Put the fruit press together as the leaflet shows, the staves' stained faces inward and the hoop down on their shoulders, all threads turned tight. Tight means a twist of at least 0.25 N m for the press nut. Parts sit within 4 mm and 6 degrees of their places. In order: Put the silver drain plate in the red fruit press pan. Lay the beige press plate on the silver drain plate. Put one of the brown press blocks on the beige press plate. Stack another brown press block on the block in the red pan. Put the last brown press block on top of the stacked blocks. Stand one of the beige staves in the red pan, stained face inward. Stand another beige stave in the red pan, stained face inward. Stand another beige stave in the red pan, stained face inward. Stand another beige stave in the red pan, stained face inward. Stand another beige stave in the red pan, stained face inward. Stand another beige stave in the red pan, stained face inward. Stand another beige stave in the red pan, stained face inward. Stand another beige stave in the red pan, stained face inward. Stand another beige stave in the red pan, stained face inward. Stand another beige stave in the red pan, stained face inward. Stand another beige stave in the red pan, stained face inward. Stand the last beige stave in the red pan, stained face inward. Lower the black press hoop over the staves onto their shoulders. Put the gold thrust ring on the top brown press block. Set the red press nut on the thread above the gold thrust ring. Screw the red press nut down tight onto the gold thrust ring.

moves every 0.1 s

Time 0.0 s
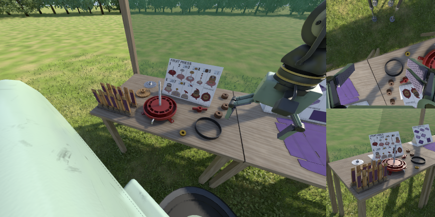C544 R567566299500600500422500562120e588537217

hold
B501502500
B502506499
B504512497
B506519495
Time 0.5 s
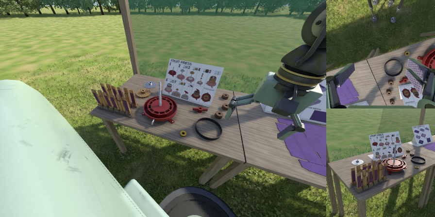C544 R567566299500600500422500562120e587537217

B508525494
B509530493
B511535492
B512538491
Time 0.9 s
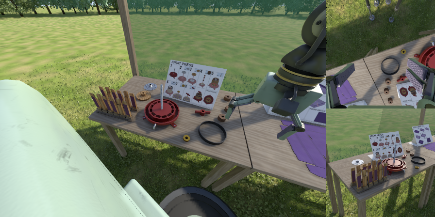C544 R567566299500600500422500562120e588537217

B513541490
B514543489
B514544489
B514544489
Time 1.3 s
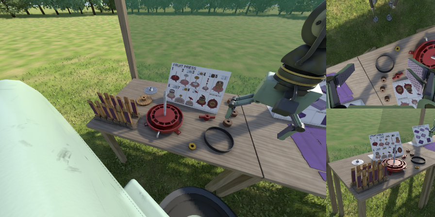C544 R567566299500600500422500562120e586537218

B514542490
B513541490
B512538491
B511535492
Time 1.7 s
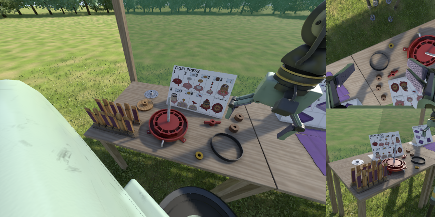C544 R567566298500600500422500562120e587537216

B510530493
B508524494
B506519495
B504513497
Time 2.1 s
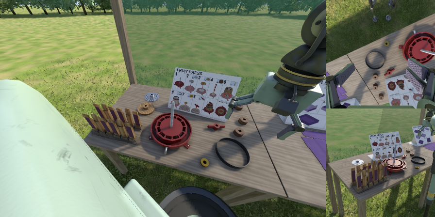C544 R567566298500600500422500562120e588537216

hold
hold
hold
hold
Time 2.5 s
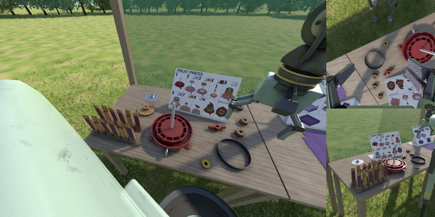C544 R567566299500600500422500562120e587537217

hold
hold
hold
R493503511500501500460
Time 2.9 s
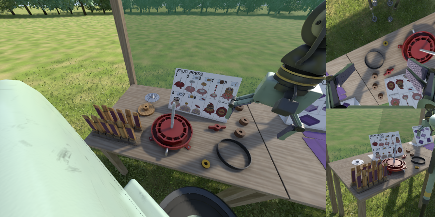C544 R567566299500600500422500562120e588537217

R485507523499503501460
R477512536497507502460e505491540
R473514541496511503460e508497552
R470516545496514505460e511507560
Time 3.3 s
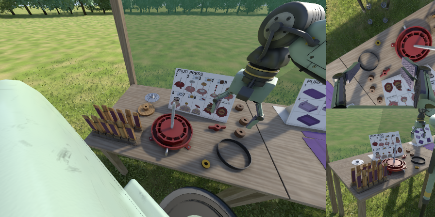C544 R557571313497600496430501571096e589534231

R469518546496516506463e507508560
R470518545496517506500e505514558
R470517545496517507500e500511553
R469517545496517507500e496510549
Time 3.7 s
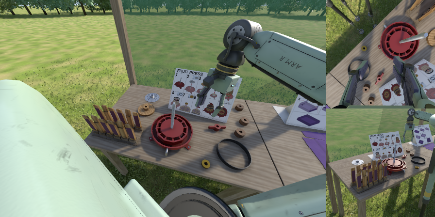C544 R545578332486599491449501586064e591538256

R469518546497518507500e496517549
R469517545498517507500e495520545
R469517546498518508500
R470517546499518508500
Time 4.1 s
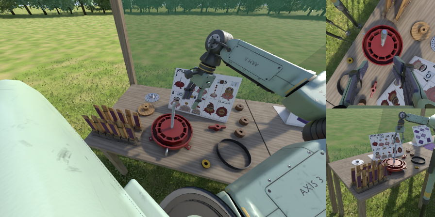C544 R532585351474596491471501596064e588544275

R469517547499518508500
R470517546500517508500
R470517546500517509500
R470517546501518509500
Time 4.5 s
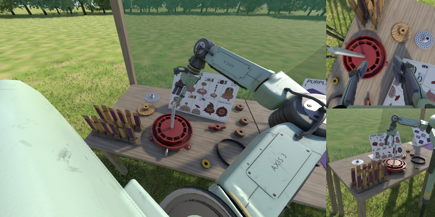C544 R520592370461592497495501600064e583549290

R470518547501518508500e486512526
R470518547502518508500e485512525
R470518547503518509500e485513524
R471519546503518509500
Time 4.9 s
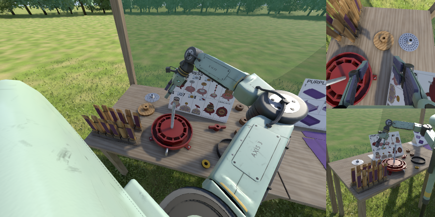C544 R507600389452587509520501598064e576555301

R471520547503518508500
R472520546504518508500
R471521547504519508500
R473522546505518508500
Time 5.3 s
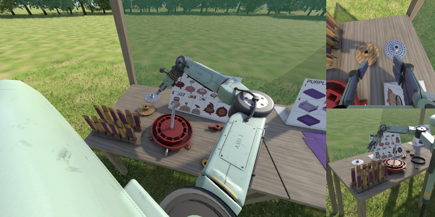C544 R496607405447582522541501591064e568561310

R473523545505518507500
R473526545506518507500
R473527544506518507500
R476530542506516506500
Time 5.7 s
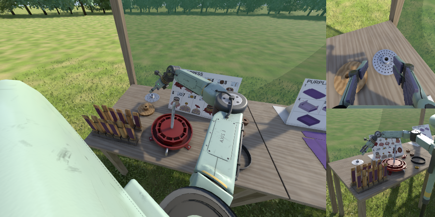C544 R485617423447575540561501579064e559568318

R479531538505512504500
R485530528504508502500
R491525517502504501500
R498514508
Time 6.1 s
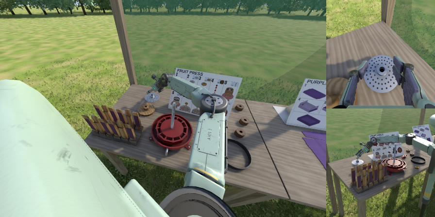C544 R478629435450571549570500571064e549575324

R500505503501501500500
hold
hold
hold
hold
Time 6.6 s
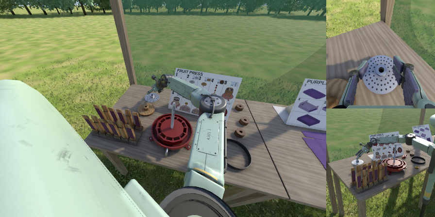C544 R478631435450571550571500571064e549576325

R501508501500500500484
R502515503
R502520502
R501516501
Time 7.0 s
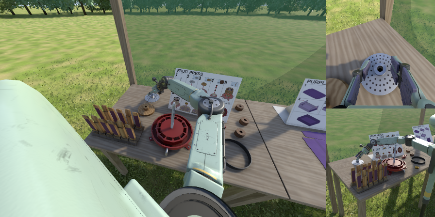C544 R478635436450571550571500571049e548579325

R500514500
R500511500
R500507500
hold
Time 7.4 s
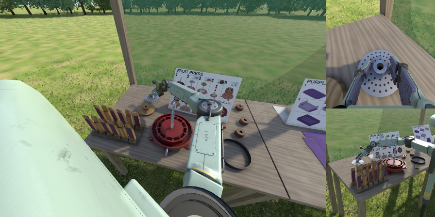C544 R478640436450571550571500571048e548582325

hold
hold
R500500500500500500478
hold
hold
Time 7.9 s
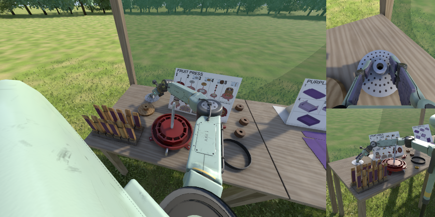C544 R478640436450571550571500571045e548582325

hold
hold
hold
hold
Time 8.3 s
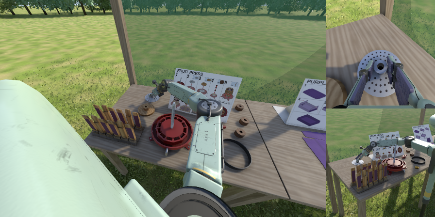C544 R478640436450571550570500571032e548582325

R500500500500500501493
R501493498
R502480495
R506465488
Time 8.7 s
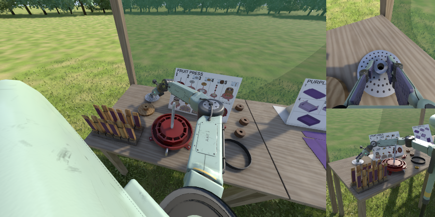C544 R479639435450571550570500571031e549580324

R509454478500500500500
R513452469500499500500e531460480
R515453465500498500500
R516456464500496500500
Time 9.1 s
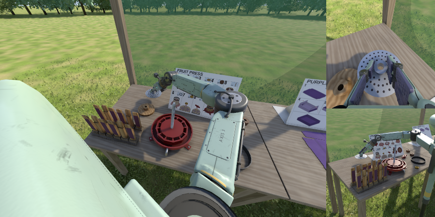C544 R484619424449570550570500571031e561565317

R516458463500495500500
R516459461500495500500
R516459460500496500500
R516460459500496501500
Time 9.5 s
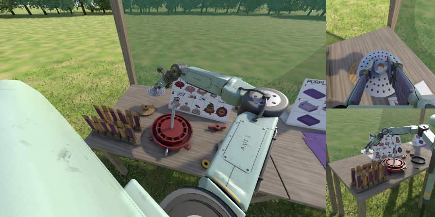C544 R489605410447571547566499575031e573555304

R517462458499495501500
R518462456500495500500
R518463456500495500500
R518465455500496500500
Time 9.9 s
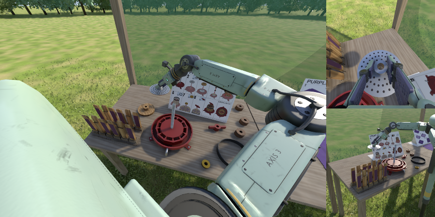C544 R497588391444571544561499579031e582548290

R519467454
R518469452500498500500e521499459
R518470451e521508460
R519474451e519508458
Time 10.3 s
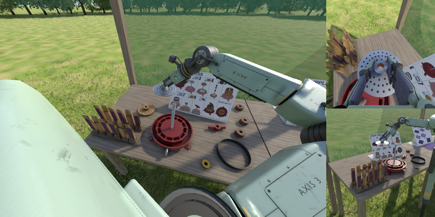C544 R504578374444571542560499580031e591547273

R520477450e516505454
R519483449500499501500e514506453
R518490449e513511452
R515500457e510513458
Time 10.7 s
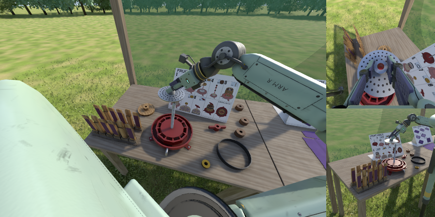C544 R512570351443571542559500580031e597550253

R510509471
R505511485
hold
hold
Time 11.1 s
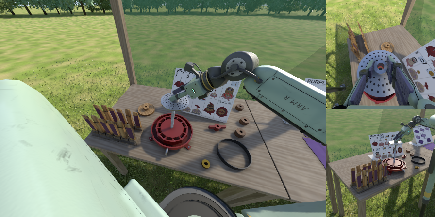C544 R515573343443570542559500581031e598553245

hold
hold
R500503500501500499500
R499508501
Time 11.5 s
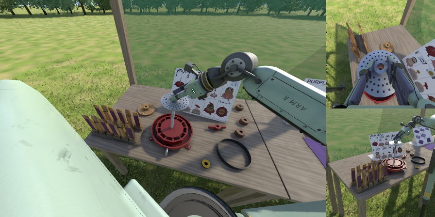C544 R515573343443571542559499581031e598553245

R499511500
R500513500
R501520500501500500500
R501530500
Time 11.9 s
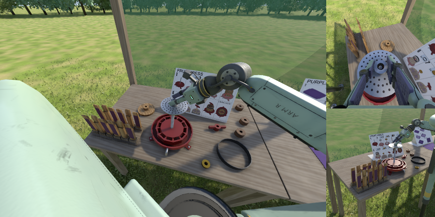C544 R515579344443571542559499581031e599556245

R501538500
R501543500
R501543500
R501545500
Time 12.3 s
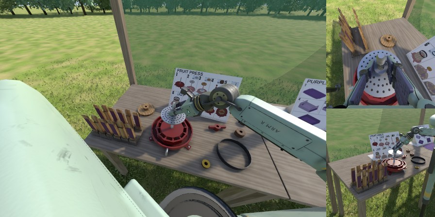C544 R515596344443570543559498581031e601562244

R501545500
R501543500
R501541500
R500535500
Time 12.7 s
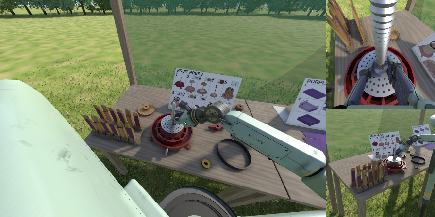C544 R515616344443570543559498581031e602569244

R500526500
R501515500
R501506500
hold
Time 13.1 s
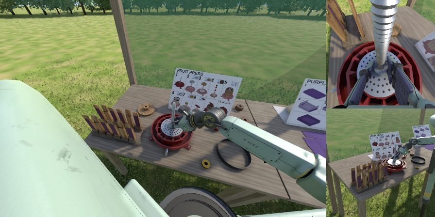C544 R515622344443570543559498581031e602572244

hold
hold
R500499500500500500540
R500498500500500500540
R500497500500500500540
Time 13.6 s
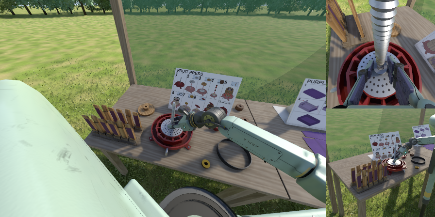C544 R515622344444571543559498581038e602572244

R501495500500500500539
R502484499
R502471499
R496458503
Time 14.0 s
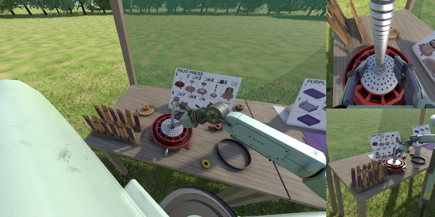C544 R515614344444571543559498581072e602569243

R488452509
R478450517
R473455522
R466464528500499500500
